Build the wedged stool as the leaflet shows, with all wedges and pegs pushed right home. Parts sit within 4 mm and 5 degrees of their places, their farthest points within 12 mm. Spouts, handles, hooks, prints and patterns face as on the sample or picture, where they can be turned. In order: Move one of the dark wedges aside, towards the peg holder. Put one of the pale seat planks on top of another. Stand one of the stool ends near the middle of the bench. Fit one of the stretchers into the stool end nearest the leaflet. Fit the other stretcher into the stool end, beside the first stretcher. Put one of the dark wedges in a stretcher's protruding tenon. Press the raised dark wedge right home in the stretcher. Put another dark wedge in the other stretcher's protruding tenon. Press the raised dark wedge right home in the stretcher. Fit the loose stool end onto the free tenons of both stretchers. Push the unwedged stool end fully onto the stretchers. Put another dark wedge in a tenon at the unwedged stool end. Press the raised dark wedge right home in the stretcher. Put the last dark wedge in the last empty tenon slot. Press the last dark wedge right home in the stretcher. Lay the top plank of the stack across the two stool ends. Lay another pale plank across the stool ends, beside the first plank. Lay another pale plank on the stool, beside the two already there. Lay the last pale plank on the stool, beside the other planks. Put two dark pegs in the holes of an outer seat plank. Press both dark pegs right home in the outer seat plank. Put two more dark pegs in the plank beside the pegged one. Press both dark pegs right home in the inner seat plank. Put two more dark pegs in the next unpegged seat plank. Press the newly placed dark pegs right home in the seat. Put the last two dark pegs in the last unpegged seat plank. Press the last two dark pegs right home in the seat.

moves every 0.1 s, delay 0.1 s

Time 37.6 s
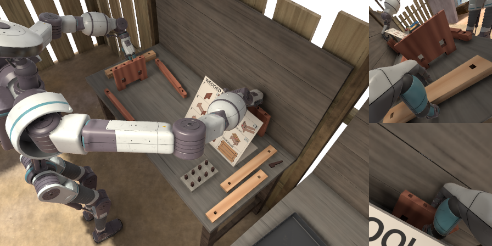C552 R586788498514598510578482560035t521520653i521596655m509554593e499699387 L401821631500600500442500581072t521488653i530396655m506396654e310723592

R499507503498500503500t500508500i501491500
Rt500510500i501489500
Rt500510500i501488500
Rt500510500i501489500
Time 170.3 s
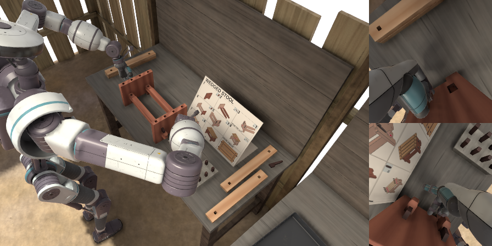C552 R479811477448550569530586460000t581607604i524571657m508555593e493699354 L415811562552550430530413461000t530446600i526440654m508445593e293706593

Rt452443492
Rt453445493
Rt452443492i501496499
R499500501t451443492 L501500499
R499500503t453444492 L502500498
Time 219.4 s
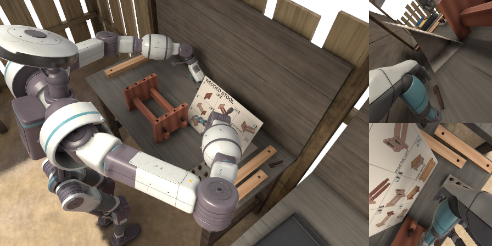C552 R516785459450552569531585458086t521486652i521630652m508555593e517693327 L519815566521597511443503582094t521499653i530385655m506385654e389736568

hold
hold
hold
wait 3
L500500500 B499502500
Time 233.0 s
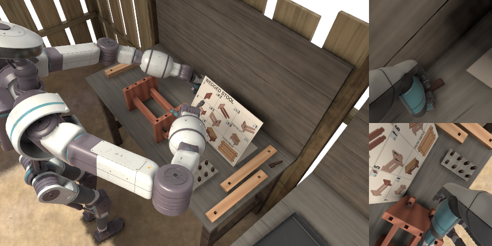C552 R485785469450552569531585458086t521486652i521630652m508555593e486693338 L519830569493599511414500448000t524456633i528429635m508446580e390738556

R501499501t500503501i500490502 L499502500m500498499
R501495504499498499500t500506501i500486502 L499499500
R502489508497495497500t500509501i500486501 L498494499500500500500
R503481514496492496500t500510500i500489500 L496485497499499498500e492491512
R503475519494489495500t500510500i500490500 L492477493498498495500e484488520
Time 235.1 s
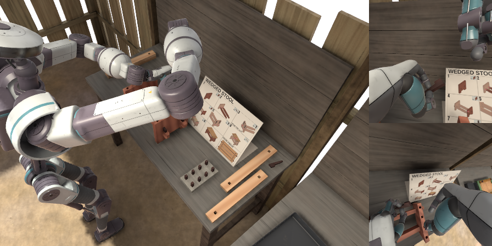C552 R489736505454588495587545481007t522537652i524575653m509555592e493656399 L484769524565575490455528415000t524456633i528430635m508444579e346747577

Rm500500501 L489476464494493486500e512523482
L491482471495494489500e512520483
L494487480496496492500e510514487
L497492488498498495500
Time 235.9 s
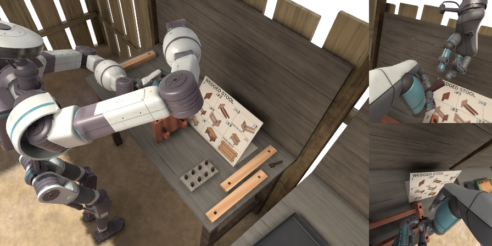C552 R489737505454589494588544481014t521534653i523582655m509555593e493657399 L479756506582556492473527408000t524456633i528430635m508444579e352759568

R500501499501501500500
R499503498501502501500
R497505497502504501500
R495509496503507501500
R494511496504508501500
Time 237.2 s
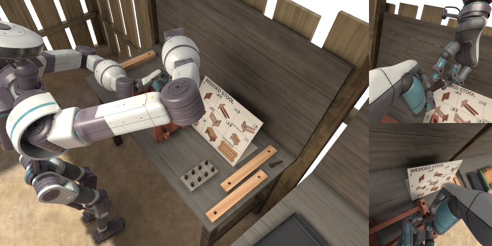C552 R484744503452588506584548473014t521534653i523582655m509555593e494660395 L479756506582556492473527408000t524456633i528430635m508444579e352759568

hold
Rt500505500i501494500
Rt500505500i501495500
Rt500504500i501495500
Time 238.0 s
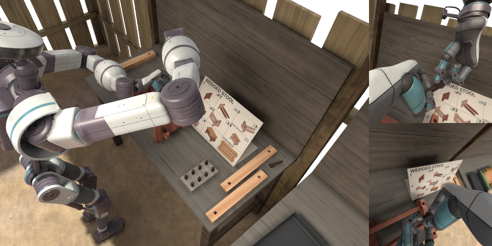C552 R484744503452588506584548473000t521543654i524573656m509555593e494660395 L479756506582556492473527408000t524456633i528430635m508444579e352759568

Rt503522492i504479491
Rt502521492m500500496
Rt502521492i503478492m500500496
Rm500500496
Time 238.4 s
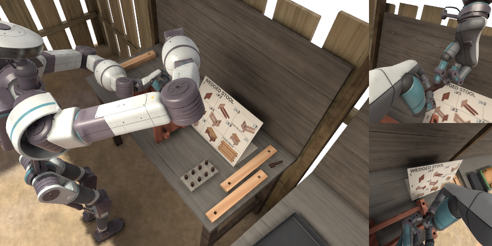C552 R484744503452588506584548473000t522545653i525571655m509554588e494660395 L479756506582556492473527408000t525456633i527430635m508444579e352759568

Rm500500496
hold
Ri504478491m500500496
Li501505497
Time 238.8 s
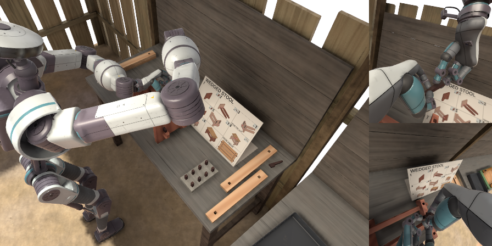C552 R484744503452588506584548473000t521545653i524571655m509554583e494660395 L479756506582556492473527408000t525456633i527430635m508444579e352759568

Rm500500497 Lt501498499i501502499
Rm500501498 Lt500501500i500500501
Li500499500
Lt500501500
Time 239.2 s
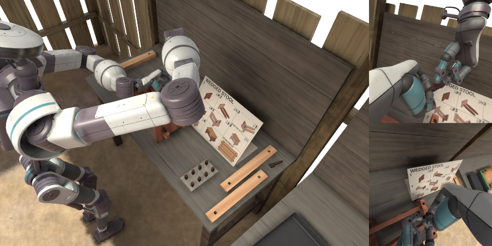C552 R484744503452588506584548473000t521545653i524571655m509555580e494660395 L479756506582556492473527408001t525457633i527429636m508444579e352759568

Lt500501500i499499499
Lt500502500i499498500
Lt500506500i499492500m500501503
Lt500509500i499490500m500502508
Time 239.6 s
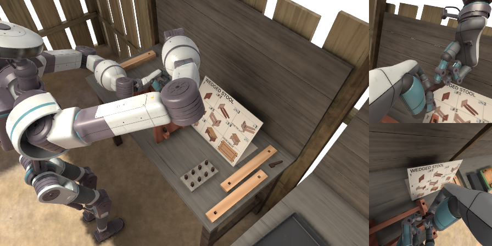C552 R484744503452588506584548473000t521545653i524571655m509555580e494660395 L479756506582556492473527408003t524459633i527427635m508444579e352759568

Lt500511501i499489500m500502509
Lt500506500m500500508
Lt500502500m500500506
hold
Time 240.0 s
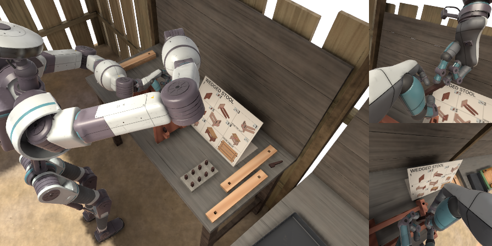C552 R484744503452588506584548473000t521545653i524571655m509555580e494660395 L479756506582556492473527408019t524470633i526415635m508446590e352759568

Lm500500502
hold
L498498500
L494496500
L489493501
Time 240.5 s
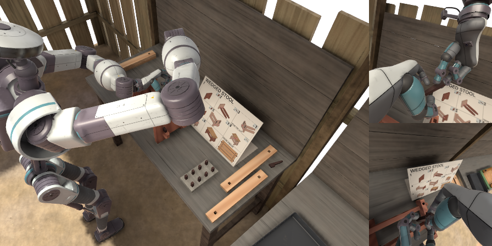C552 R484744503452588506584548473000t521545653i524571655m509555580e494660395 L479755506582556492473527408019t524469633i526414635m508446593e352759568

L485490501
L486490501
L489492501
L495496501
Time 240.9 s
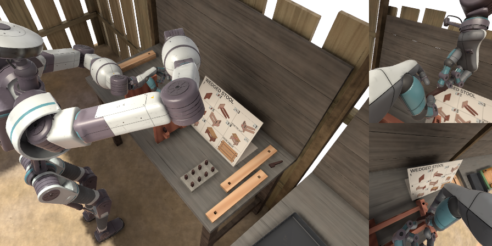C552 R484744503452588506584548473000t521545653i524571655m509555580e494660395 L473752506582556492473527408019t524469633i526414635m508446593e349758570

hold
hold
L496497502500500501500e498494505
L490493505501501501500e493490509
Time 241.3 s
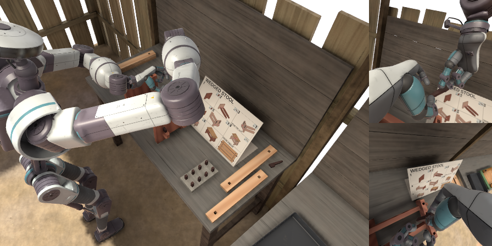C552 R484744503452588506584548473000t521545653i524571655m509555580e494660395 L472751507582557492473527408019t524469633i526414635m508446593e348758570

L482488512502503503500e482483516
L477485521503505505500e470476523
L473479530504508508500e458464530
L470479537506510510500e448455532
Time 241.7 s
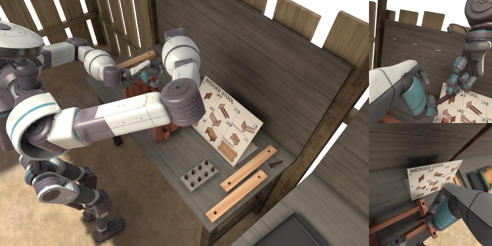C552 R484744503452588506584548473000t521545653i524571655m509555580e494660395 L464746513578561490466529410019t524469633i526414635m508446593e341751577

Rt504521492m500501499 L469478540506510511500e441450531
L469478542506511511500e437448524
R497501504499498499500 L469477542506511511500e436448518
R493503509499496497500 L469478541506511511500e437450511
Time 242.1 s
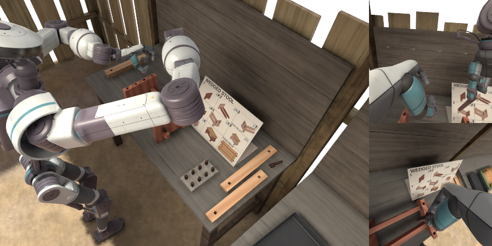C552 R484744504452588506584548473000t521545653i524571655m509556579e494660395 L450737530566574485449530420019t524469633i526414635m508446593e317731589

R486505517498493495500 L470478542506511511500e440453505
R480506524498491494500 L470477543507511511500e443457499
R475510531497488492500 L470478543507511511500e449464495
R472510536496486490500 L470478542506511511500e453469493
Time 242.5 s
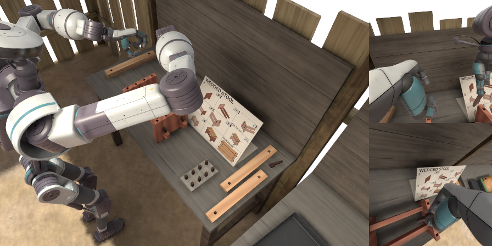C552 R478747511458591498589541482000t521545653i524571655m509556579e493659404 L437729547550585484432528432019t524469633i526414635m508446593e292711591

R470512538496485489500 L470480542506511511500e461475491
R469511538496485489500 L470479542506511511500e466479491
R469511537496485490500 L471478541506511511500
R469512536497486490500e478498553 L471479540506510511500
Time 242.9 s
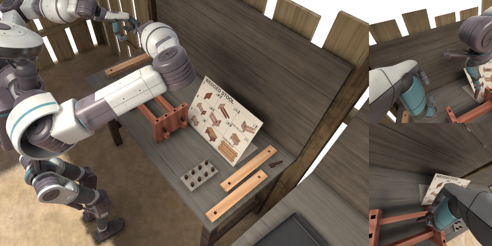C552 R466752527475596484597525501000t521545653i524571655m509556579e487656428 L423720565534593486418522447019t524469633i526414635m508446593e274700588

R470511537497486490500e474496552 L471479540507510511500
R469511537497485490500e471498552 L470479540507511511500
R469513537497485490500e470502550 L470481540507511512500
R469512536497485490500e468503548 L471480539506511511500
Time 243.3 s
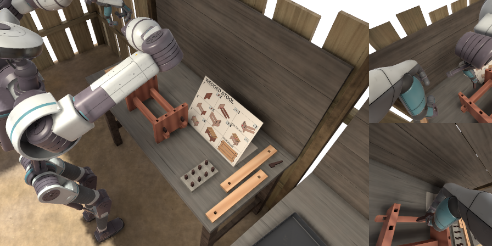C552 R453757542493597475597512521000t521545653i524571655m509556579e476655451 L410711582517598491408512462019t524469633i526414635m508446593e267695585

R469513536497485490500e466504546 L474481535506510510500
R470514535497485490500e471515542 L478485530505508509500
R472514533497486490500e479530536 L485489521504505507500
R475518530497487491500e486541530 L491494513503503504500
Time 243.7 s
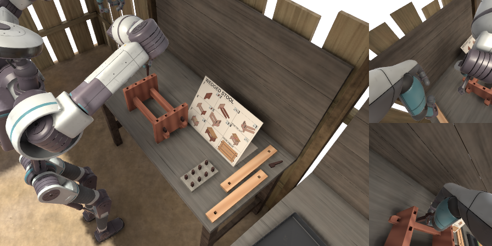C552 R441762557514595471591499541000t521545653i524571655m509556579e462658470 L398704597503600498403502475019t524469633i526414635m508446593e266693584

R481524522498489493500e493547522 L497496506502502502500
R488531513499492495500e500551513
R496536504500496497500e508554503
R503535497e512553495
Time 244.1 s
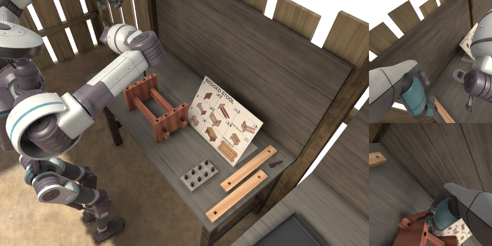C552 R434773566527592470584493554000t521545653i524571655m509556579e458677480 L397703599500600500402500478019t524469633i526414635m508446593e267692585

R506530493e513547491
R506521493e511536490
R504515494e509526491
R502508496e505517494
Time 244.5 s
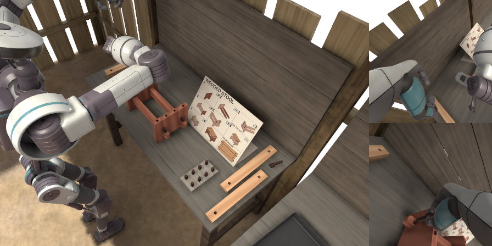C552 R436785563527592470584493554000t521545653i524571655m509556579e462697478 L397703599500600500402500478019t524469633i526414635m508446593e267692585

R501503498e503508497
Re501503499
R500501500500499500500
hold
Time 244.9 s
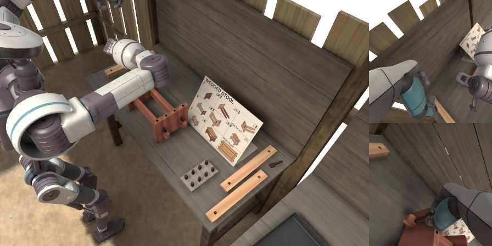C552 R436786563527592471584492554000t521545653i524571655m509556579e464702476 L397703599500600500403500478019t524469633i526414635m508446593e267692585

R500500500500500500500
hold
R500501500e500505499
R501502499500501499500e501511498
R502504498e501515498
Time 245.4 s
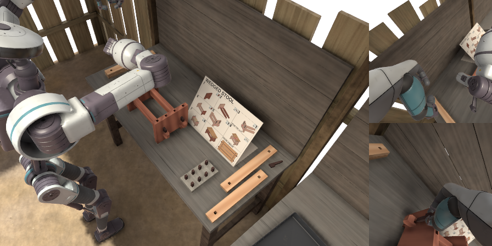C552 R437786563528592471584492554000t521545653i524571655m509556579e464702476 L397703599500600500403500478019t524469633i526414635m508446593e267692585

R502506498499502499500e500516498
R502507498e499515498
R501509498500501499500e499515498
R501509498e500511498
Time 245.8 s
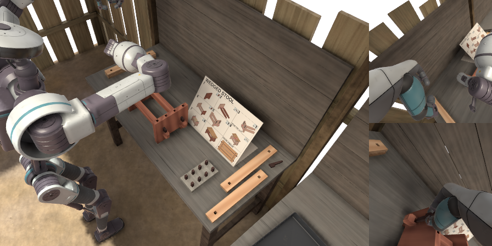C552 R437788562528591469585492553000t521545653i524571655m509556579e464708475 L397703599500600500403500478019t524469633i526414635m508446593e267692585

R501508499
R501505500
R501506499
Rt506521493
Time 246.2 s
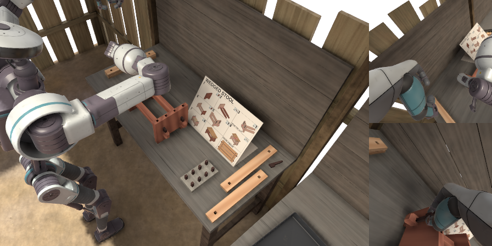C552 R438790562529591470585491552000t521545653i524571655m509556579e464711474 L397703599500600500403500478019t524469633i526414635m508446593e266692585

hold
hold
R500503499t503511497i502489496
R499501499t499500500i500501500
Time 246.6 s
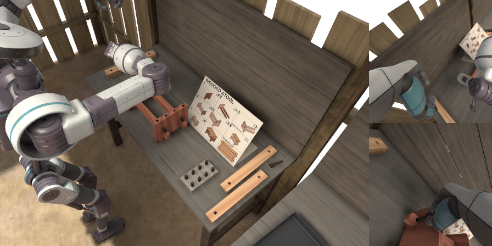C552 R438790562529591470585490552000t521545653i524571655m509556579e464712474 L397703599500600500403500478019t524469633i526414635m508446593e267692585

R500500500
Rt500499500
Ri500500499
R500498500t501499500i500501500
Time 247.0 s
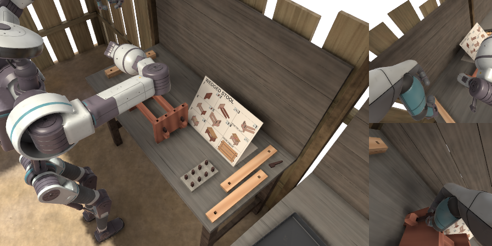C552 R438790562529591470585491552001t520543653i524573655m509556579e464712474 L397703599500600500403500478019t524469633i526414635m508446593e267692585

R499492500t500496500i499505500m500500501
R499485500t501491500i499509500m500501504
R500482500t501491500i499509500m500498508
R499484500m500498510
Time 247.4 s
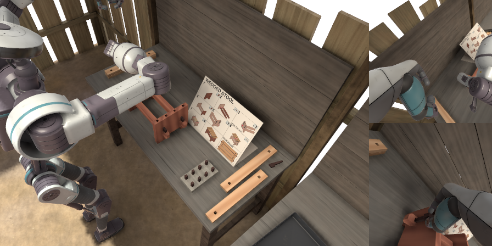C552 R437787562529591470585491552008t520539653i523578655m509556580e465710474 L397703599500600500403500478019t524469633i526414635m508446593e267692585

R494491495497497501500
R490497491494493503500m500500503e503493499
R490500491493493503500i500499500m500500503
R492500493494495503500
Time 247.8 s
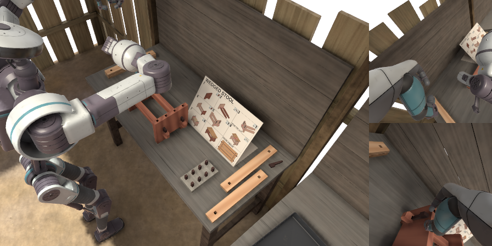C552 R435783560528590467582495557016t521533653i523584655m509554590e466707474 L397703599500600500403500478019t524469633i526414635m508446593e267692585

R495501496 L500500500
Rm500500501
R500501500500500500500
hold
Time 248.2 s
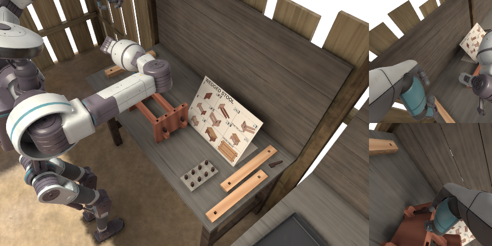C552 R433783557528589464580500560015t521533653i523583655m509554592e466706474 L397703599500600500403500478019t524469633i526414635m508446593e267692585

hold
R501502499
R501505499
R501508499500499500500
R501509499
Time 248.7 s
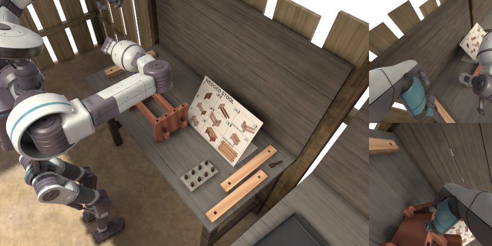C552 R433784557528589464580499561015t522533653i523583655m509554592e466707473 L397703599500600500403500478019t524469633i526414635m508446593e267692585

R501510498
R502512497t499500500i500501500
R502512498
R502512498
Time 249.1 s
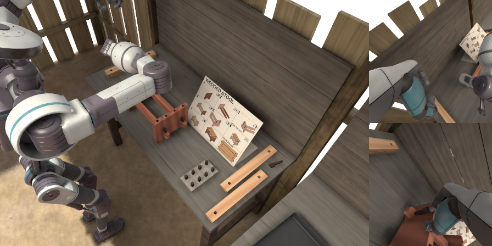C552 R433785557529589465579498561016t522533653i523584655m509554593e466708473 L396703599500600500403500478019t524469633i526414635m508446593e267692585

R502511497t498500500
R502511497
R502512496i500497500
R502513496
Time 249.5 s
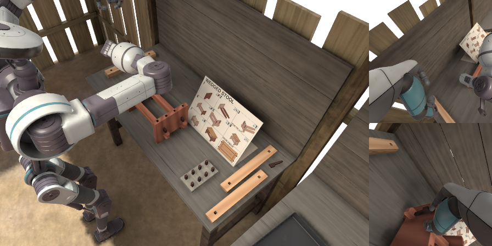C552 R433786557530589466579497561017t522533653i522586655m509554593e466708473 L396703599500600500403500478019t524469633i526414635m508446593e267692585

R502513496i501495500
R502514496
R502514495t498500500i501494500
R503514495i501493500
